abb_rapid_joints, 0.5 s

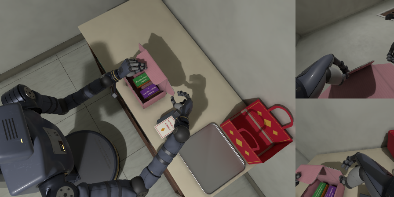R joints 53 22 -29 75 71 -57 39, 697 -65 985, -3 85 -53, 100 3 0, 24, tips 15 28 124, 24 66 125, 6 67 125, -10 40 66, -21 39 60. L joints 11 5 -6 104 -45 7 57, 635 146 997, 95 -27 -14, -14 -1 -99, 0, tips 16 -40 124, 23 -52 125, 9 -54 124, -10 -42 56, -22 -42 51. Torso joints 628. Base. Camera 386 -314 2054, 16 27 -95, 86 -50 0
T_ROB_R: MoveAbsJ [53.2,21.9,-29.3,75.0,71.1,-56.8,38.9], vmax, fine, tool0;
T_ROB_R: g_MoveTo 23.9;
T_ROB_R: Set_thumb [15.2,27.6,123.9];
T_ROB_R: Set_index [24.0,66.5,125.0];
T_ROB_R: Set_middle [6.3,66.6,125.1];
T_ROB_R: Set_ring [-9.9,40.2,66.1];
T_ROB_R: Set_little [-21.3,39.1,59.7];
T_ROB_L: MoveAbsJ [10.9,4.7,-6.1,104.3,-45.2,7.2,57.4], vmax, fine, tool0;
T_ROB_L: g_MoveTo 0.0;
T_ROB_L: Set_thumb [15.6,-40.5,123.8];
T_ROB_L: Set_index [23.0,-52.3,125.4];
T_ROB_L: Set_middle [9.2,-54.0,124.1];
T_ROB_L: Set_ring [-10.1,-41.8,56.3];
T_ROB_L: Set_little [-21.7,-41.6,51.3];
Set_torso [627.5];
Set_base [0.0,0.0,0.0];

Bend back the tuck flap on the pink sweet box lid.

T_ROB_R: MoveAbsJ [53.3,21.8,-29.3,74.6,71.2,-56.8,38.7], vmax, fine, tool0;
T_ROB_R: g_MoveTo 24.2;
T_ROB_R: Set_thumb [15.3,27.4,123.9];
T_ROB_R: Set_index [23.9,66.7,125.1];
T_ROB_R: Set_middle [6.3,66.8,125.1];
T_ROB_R: Set_ring [-10.0,40.6,65.9];
T_ROB_R: Set_little [-20.7,38.9,59.5];
T_ROB_L: MoveAbsJ [13.3,15.5,-15.0,110.3,-33.2,-10.0,55.7], vmax, fine, tool0;
T_ROB_L: Set_thumb [20.1,-72.9,106.3];
T_ROB_L: Set_index [20.2,-36.5,118.4];
T_ROB_L: Set_middle [4.9,-39.6,116.5];
T_ROB_L: Set_ring [-10.7,-43.4,55.6];
T_ROB_L: Set_little [-21.3,-41.5,51.4];
Set_base [-0.2,0.0,0.0];
